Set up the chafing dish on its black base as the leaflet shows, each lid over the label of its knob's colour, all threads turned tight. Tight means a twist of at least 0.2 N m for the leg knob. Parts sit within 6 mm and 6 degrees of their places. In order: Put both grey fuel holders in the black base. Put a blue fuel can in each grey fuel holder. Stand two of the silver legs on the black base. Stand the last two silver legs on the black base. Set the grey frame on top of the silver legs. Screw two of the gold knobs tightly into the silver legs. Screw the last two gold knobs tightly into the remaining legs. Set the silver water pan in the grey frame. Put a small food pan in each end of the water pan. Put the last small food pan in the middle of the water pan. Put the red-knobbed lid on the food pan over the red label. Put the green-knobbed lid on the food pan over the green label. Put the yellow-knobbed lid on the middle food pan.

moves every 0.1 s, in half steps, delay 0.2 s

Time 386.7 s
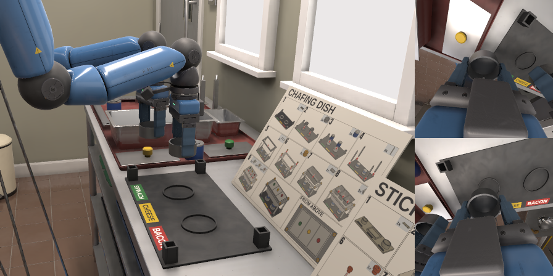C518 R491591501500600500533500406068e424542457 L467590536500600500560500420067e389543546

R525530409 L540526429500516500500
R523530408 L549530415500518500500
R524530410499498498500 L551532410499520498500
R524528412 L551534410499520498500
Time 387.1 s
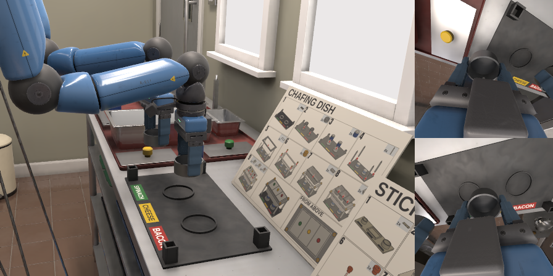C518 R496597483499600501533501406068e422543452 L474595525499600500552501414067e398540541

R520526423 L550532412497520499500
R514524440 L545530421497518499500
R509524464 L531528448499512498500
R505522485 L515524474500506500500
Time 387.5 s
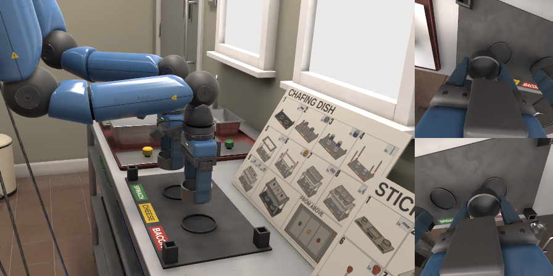C518 R500603467500600501534501406068e422543449 L484601507499600500540500408067e409535534

R501522497 L507526491
R498522501 L502526499
R499518503 L498522501
R500510500 L500514500
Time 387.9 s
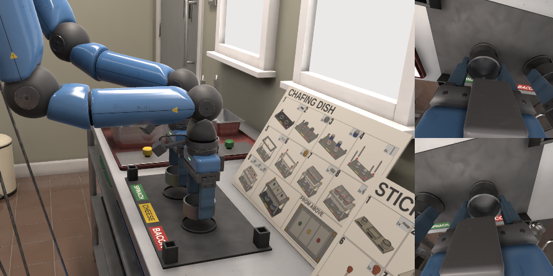C518 R501609462500600500534500406068e422543449 L489609499499600500534500406067e417530529

R500504500
hold
hold
hold
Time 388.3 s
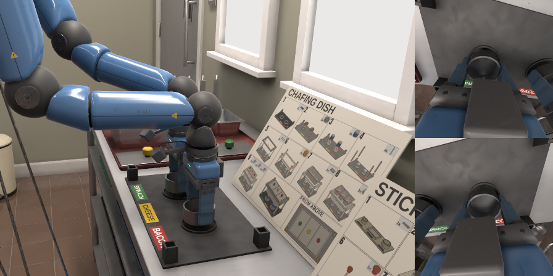C518 R501611462500600500534500406068e423543449 L489611499500600500534500406067e418529528

hold
hold
L498498501
R500498500
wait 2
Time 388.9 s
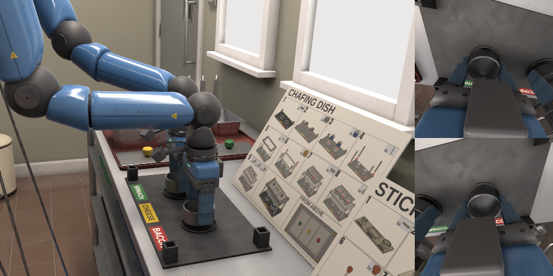C518 R501611462500600500534500406068e423543449 L488611499500600500534500406067e418529529

hold
R500508500 L498508501
R502516499 L498516501
R501518497 L500518500
R502516499 L502516499
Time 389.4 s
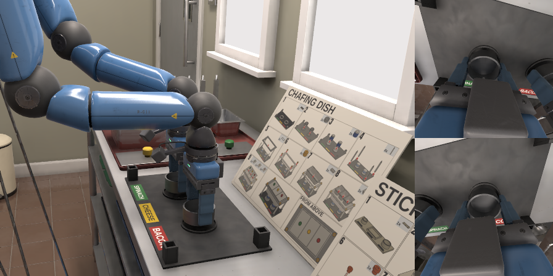C518 R501613462500600500534500406068e423543449 L488613500499600500534500406067e418529528

L500510500
R500502500
hold
hold
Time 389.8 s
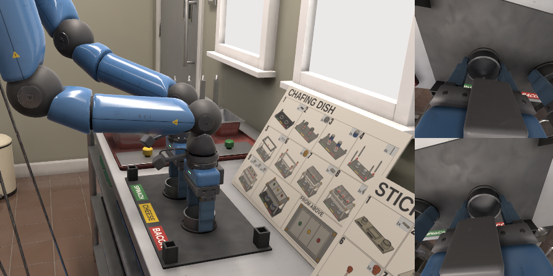C518 R502615462500600500534500406068e424543449 L488615500500600500534500406067e419528528

R500500500
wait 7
R500500500500500500514 L498502501500500500515
hold
hold
hold
hold
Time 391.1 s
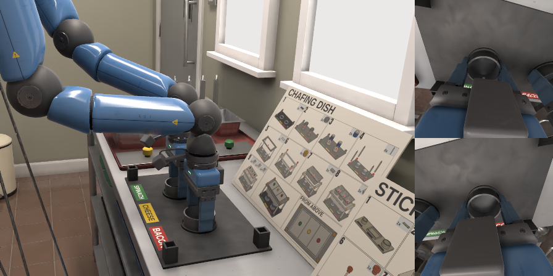C518 R502615462500600500534500406068e424543449 L488615500499600500534500406067e420528528

hold
L500494500
L500470500
R500494500 L500444500499500498492
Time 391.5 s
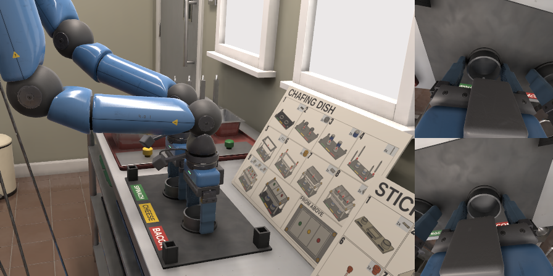C518 R502615462500600500534500406082e424543449 L488615500499600500534500406082e419528528

R498474501 L500420500
R504454505500500500492 L498408505501500497500
R525444520 L493412516
R551448535501500497500 L486428534502500499500
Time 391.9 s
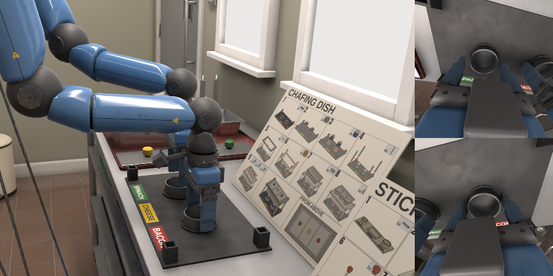C518 R502613462500600500534500406082e423543449 L488604500500600500534499406078e415531530

R570468549502500495500 L477456559502500499500
R578486559 L466480581501500497500
R569492567500500496500 L460494597501500497500
R549492573502500495500 L458498602
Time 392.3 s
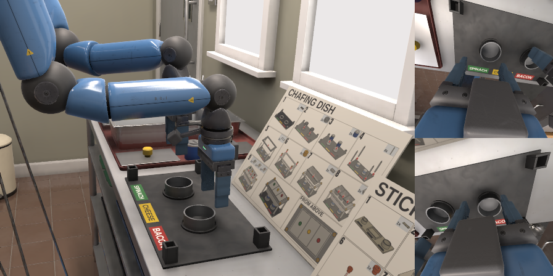C518 R514603470503600501534500406074e437539453 L484589509503600500534500406074e406537536

R519494579502500495500 L457500600502500499500
R496492584502500495500 L456500598503500497500
R477492592502500495500 L454500599503500497500
R468494595504500494500 L457500600
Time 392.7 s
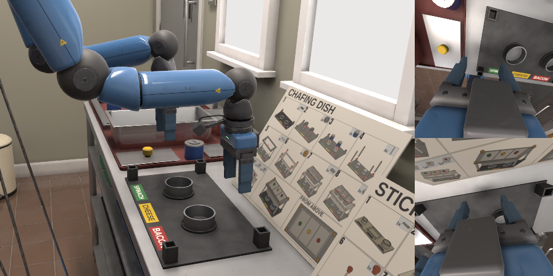C518 R522601487505600502534500406074e444536460 L475588531504600501534499406074e393542545

R465494594502500495500 L459500599502500499500
R465494594502498495500 L459500599503500497500
R466494596 L459502599
R466494596503500497500 L459502599
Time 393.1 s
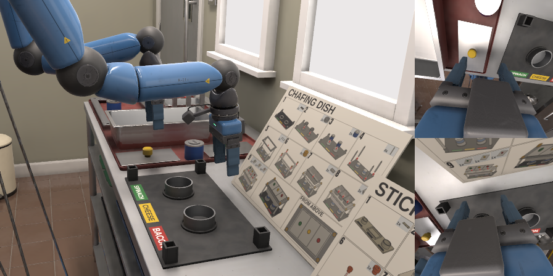C518 R516600508510599503534500406074e441536467 L466588553506600502534499406074e382544549

R466492596502500495500 L459500599503500497500
R465494594502500495500 L459498599
R465494594503500497500 L456500598
R466492596503500497500 L459500599501498497500
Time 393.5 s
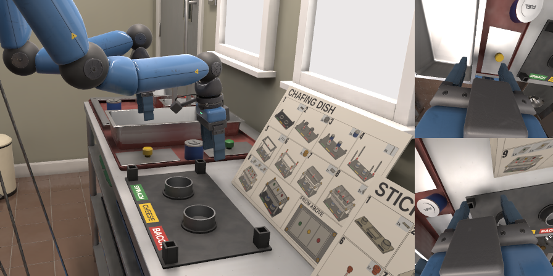C518 R509599527513599504535500406074e440534473 L458588572509600502534499406074e377545549

R466492596502500495500 L460500601503498497500
R466496592502500495500 L460500601504500498500
R471500581503500497500 L460500601504500498500
R478506563503500497500 L459500599501500497500
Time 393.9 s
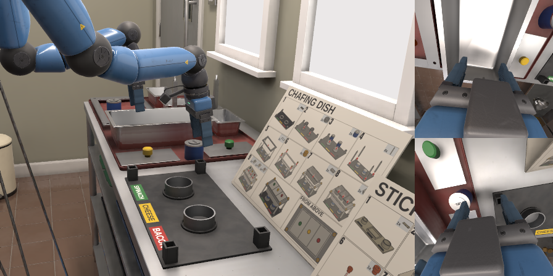C518 R501597548516599505534500406074e440529485 L448588594511599503535499406074e375545550

R489518535 L459500599501500497500
R495526513 L461498600
R499516503 L461498598504500498500
R500504500 L459500599
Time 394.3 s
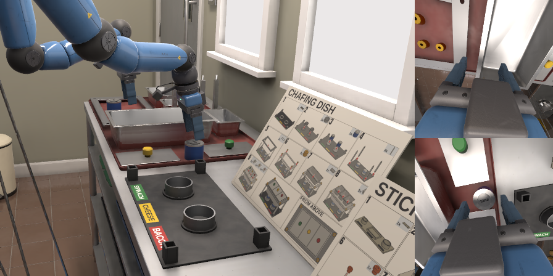C518 R497600562519598507534500406074e441523495 L437588619513599504534499406074e379544558

L459500599501500497500
L458498602503500497500
L458498602
L459500599502498499500
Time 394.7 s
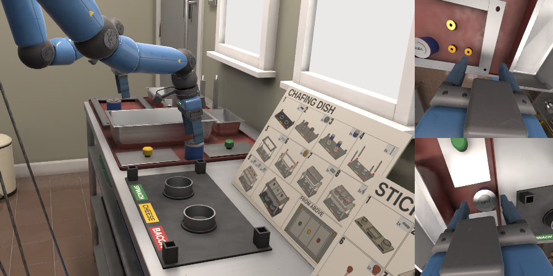C518 R496602562519598507534500406074e441523495 L428588641515599504534499406074e382541570

L459500599501500497500
L458498597501500497500
L460500597503500497500
L464510586
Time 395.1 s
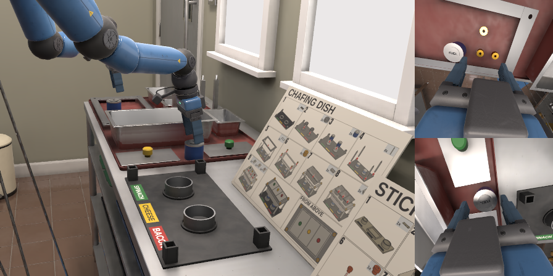C518 R496602562519598507534500406074e441523495 L420589660516599505534499406074e383537582

L476538553
L490560524502498499500
L498558505
L502540499502500499500
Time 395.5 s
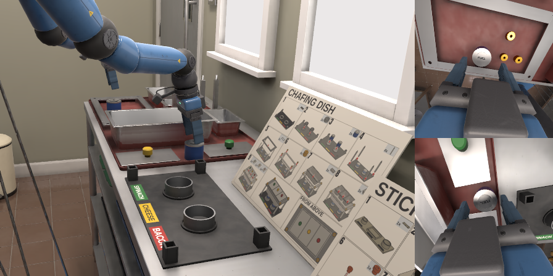C518 R496602562519598507534500406074e441523495 L412594678518598506534499406074e383529598

L500522496
hold
hold
L500500500
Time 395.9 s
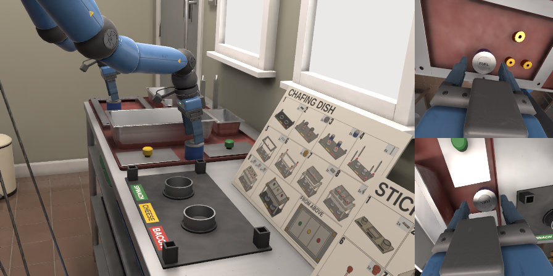C518 R496602562519598507534500406074e441523495 L412602679519598506534500406074e383528599

hold
hold
R502500499
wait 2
R499502498 L500502500
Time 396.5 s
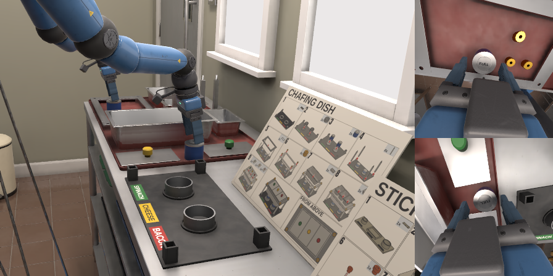C518 R497602562519598507534500406074e441522495 L412602679519598507534500406074e383528599

R501514497 L502514499
R505528496 L504526498
R504532498 L504532500
R502530499 L503528501
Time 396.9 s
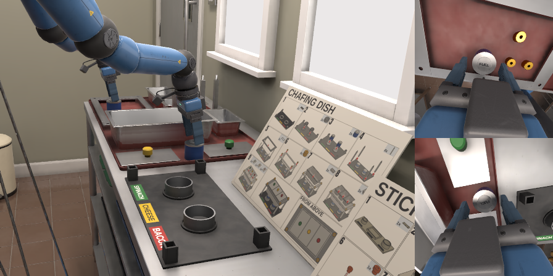C518 R497604562519598507534500406074e442521496 L413604678519598506534500406074e384528599

R500516500 L500516500
L499504498
hold
R500498500500500500474 L499498498500500500474
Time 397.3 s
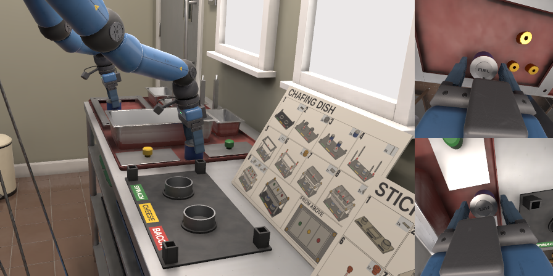C518 R497609562519598507534500406074e444519498 L413609679519598506534500406074e384526601

R500500500
hold
hold
hold
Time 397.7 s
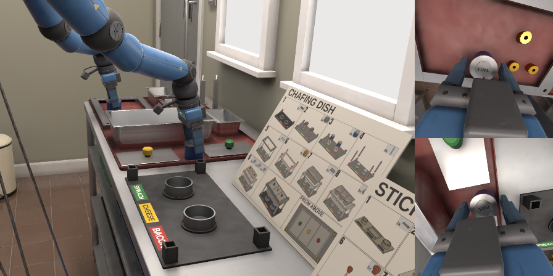C518 R497609562519598507534500406070e444519498 L413609678519598506534500406065e384526601

hold
R500496500 L500496500
R501476497 L501474497
R501454493 L503450492
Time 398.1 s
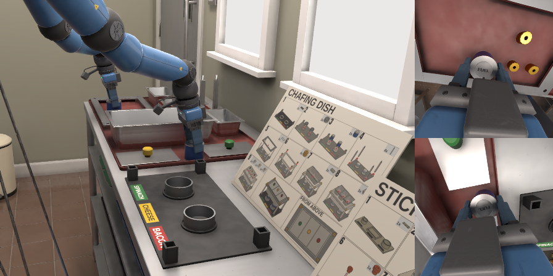C518 R497609562519598507534500406057e444519498 L413609678519598506534500406058e384526601

R501448467 L511436469
R502450436 L521430446
R503466412 L529428429
R504482399 L533430422
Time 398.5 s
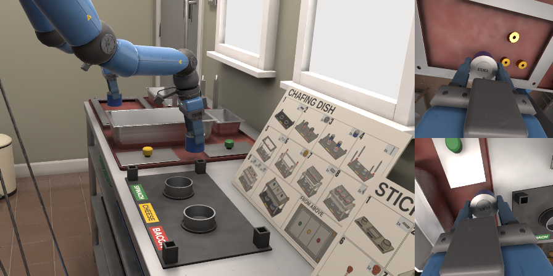C518 R498600557519598507534500406057e440525492 L415599675519598507535500406058e383530595

R506492394 L535444416500500500500
R507494396 L536460414
R505496396 L539476410
R505494396 L541490405
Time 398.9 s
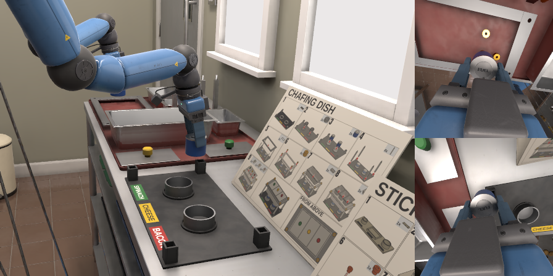C518 R499596532519598507534501406057e432538471 L423584655518598507535501406058e383539577

R505492396 L543496400
R505494396 L542498398
R505494396 L542500398
R505494396 L542500398
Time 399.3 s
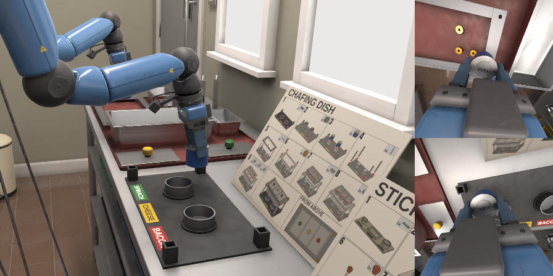C518 R500594509519598507534501406057e424542458 L432582633518598507535501406058e380543563

R506494398 L543500400
R506492398 L543500400
R505492396 L543500400
R505494396 L543500400
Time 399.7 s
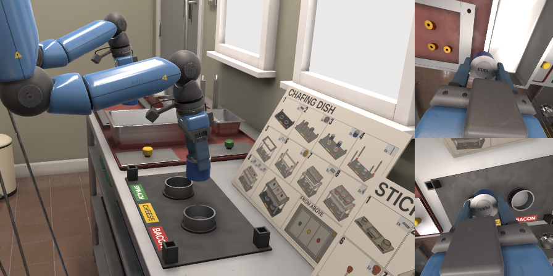C518 R501593486519598507534501406057e417544451 L442583611518598507535501406058e376544552

R504494405 L543498400
R504496416 L542500398
R503504445 L543500400
R502516473 L543500400
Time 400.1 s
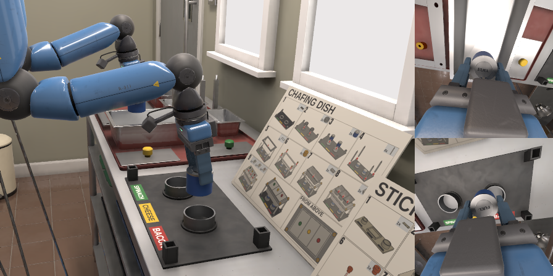C518 R502592465519598507534501406057e413545447 L451582588518598508535501406058e372545548

R501524493 L543500400
R500524500 L543500400
R500520500 L545500399
R500514500 L544498397
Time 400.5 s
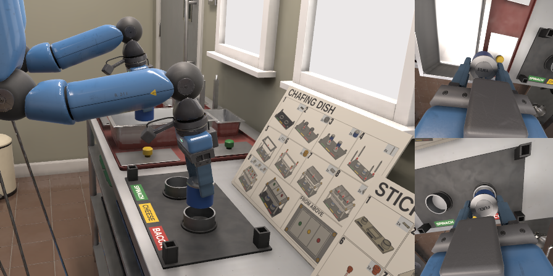C518 R502596462518598507534500406057e412545447 L459583569518598508535501406058e372545548

L544498397
L545500399
L545500399
L544498397
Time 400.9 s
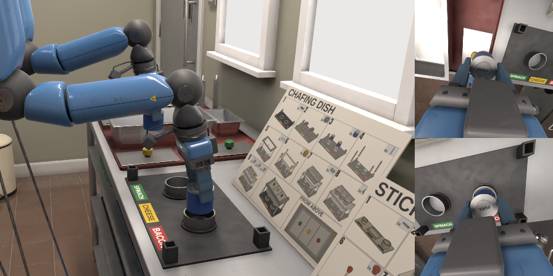C518 R502599462519598507534500406057e412545447 L469583547518598508535501406058e379544548

L544498397
L544500397
L543502400
L543508404
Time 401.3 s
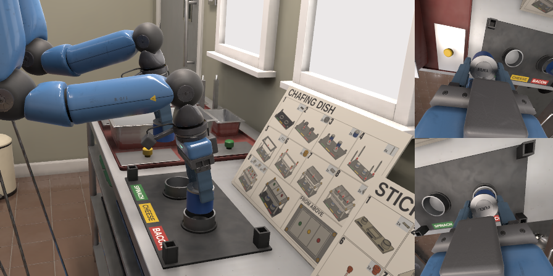C518 R502599462519598507534500406057e412545447 L479583522518598507535501406058e394542541

L538526415
L531546429
L520546453
L512536476
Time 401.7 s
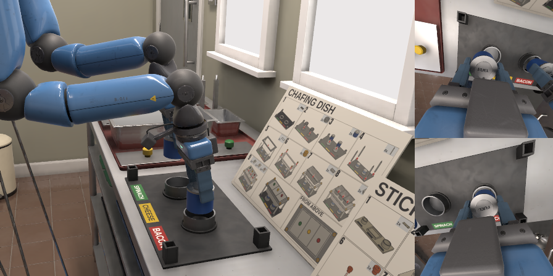C518 R503599462519598507534500406057e412545447 L487589503518598508535501406058e404537532

L505532491
L502528499
L499522503
L499514503
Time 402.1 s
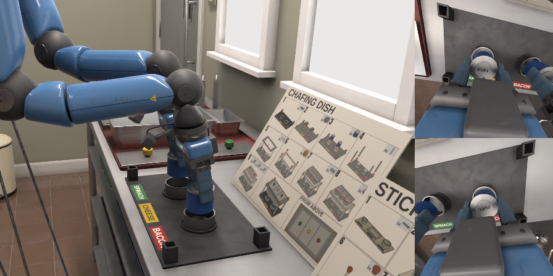C518 R502599462519598507534500406057e412545447 L489597499518598507535500406058e406536530

L500506500
L500502500
hold
hold
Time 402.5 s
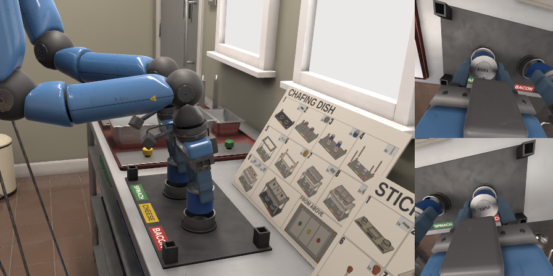C518 R503599462519598507534500406057e412545447 L489599500518598507535500406058e406536531

R497510499 L498508501
R497522499 L500520500
R500532500 L500530500
R500534500 L500532500
R500528500 L500528500
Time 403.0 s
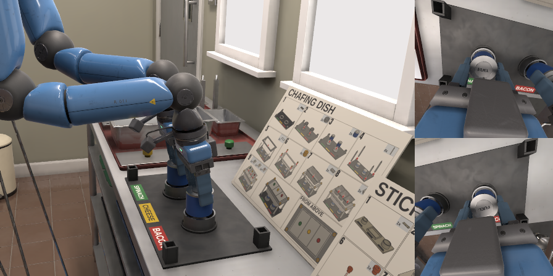C518 R502602462519598507534500406057e412545447 L489602500518598507535500406058e407536530

R498520501 L500520500
R498510501
L498500501
hold
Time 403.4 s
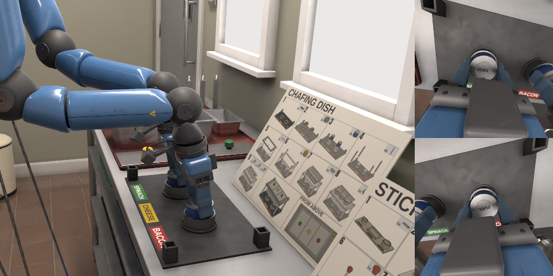C518 R502608462518598507534500406057e412545447 L489608500518598507535500406058e407535530

R500500500
hold
hold
L501500497
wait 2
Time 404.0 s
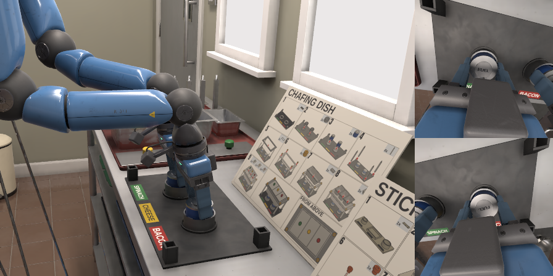C518 R502608462519598507534500406057e412545447 L489608500519598507535500406058e408535530

hold
R500500500500500500517 L500500500500500500516
hold
hold
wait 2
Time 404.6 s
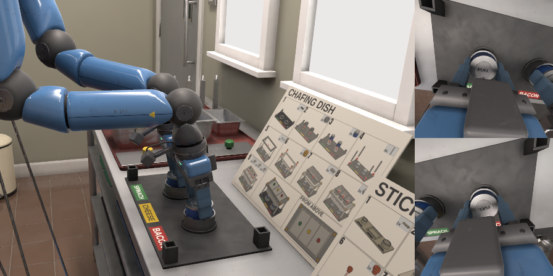C518 R502608462519598507534500406061e412545447 L489608499519598507535500406058e408535530

R500500500
L500484500500500500460
L500458500
R500484500500500500460 L503434503501500497500
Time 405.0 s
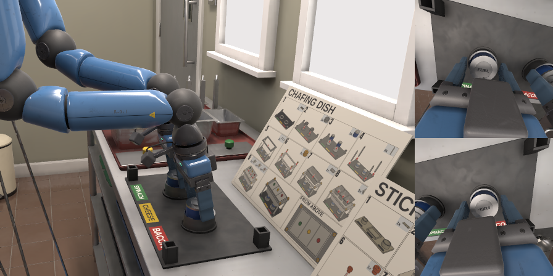C518 R502608462518598507534500406074e412545447 L489607499519598507535500406074e407535530

R500458500 L512420508502500495500
R503434503501500497500 L534426520502500495500
R512418508502500495500 L563448537502500495500
R533426523502500495500 L585468549503500492500
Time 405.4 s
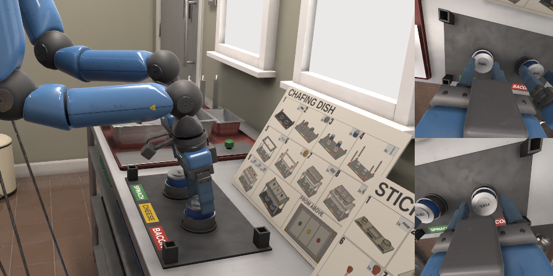C518 R503600462520598507534500406063e412545447 L493591502522597508534500406034e408535531

R562452546501500493500 L596476554503500492500
R575472562501500493500 L594476559504500494500
R570478571503500492500 L584476561503500492500
R547478578503500492500 L564476567503500492500
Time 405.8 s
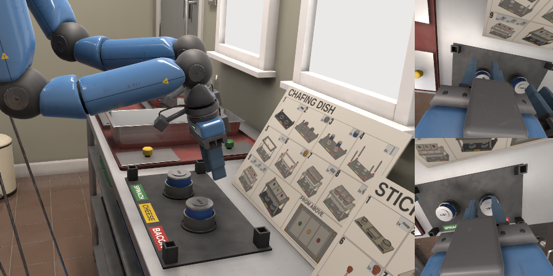C518 R514588471524597508534499406034e422543449 L512585513526596510534500406034e421528532

R520478585503500492500 L539476575503500492500
R495478593503500492500 L513474583501500493500
R474476599505500491500 L488474592501500493500
R464476601505500491500 L473474598503500492500
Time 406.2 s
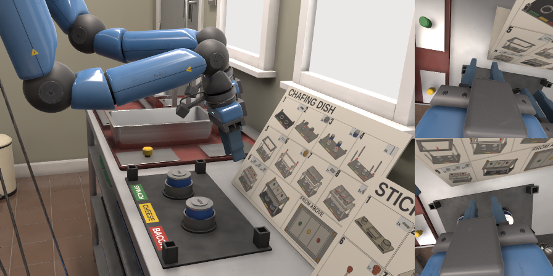C518 R521584487529595510534500406034e429542453 L523580527531594512534500406034e426525535

R462478602503498492500 L466476601503500492500
R464480601503498492500 L464478601503500492500
R466480601503500492500 L464478601503500492500
R467480603503500492500 L465478603504500494500
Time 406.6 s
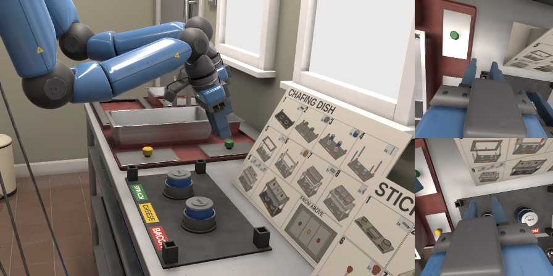C518 R512579512536592513535500406034e427541460 L515574552537592513534500406034e415533546

R465478603503500492500 L466476601504500494500
R464478601504500494500 L466476601503500492500
R464478601504500494500 L464476601503500492500
R468482589503500492500 L468480589502498495500
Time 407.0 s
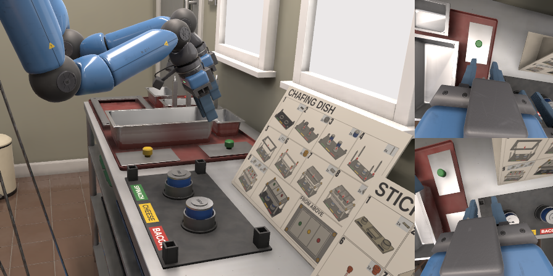C518 R506575532541590514534499406034e427540466 L509570571542590515534500406034e409537552

R475486566 L475484566
R486490540501498497500 L484490541501500497500
R495494515 L495496515
R498500501
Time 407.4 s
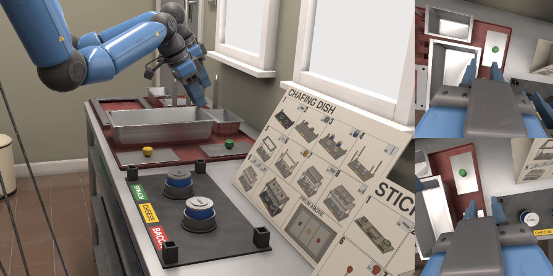C518 R499571550545588516534499406034e428537476 L502566589545588516534500406034e404538557

hold
hold
B500502500
B500508500
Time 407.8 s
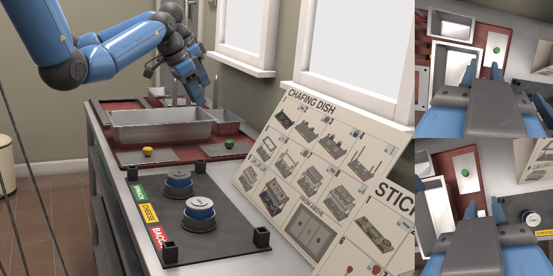C518 R499571550545588516535500406034e428537477 L502566590545588516534500406034e403538558

B500517500
L498500505500500500500 B499527500
B499535501
B498541501
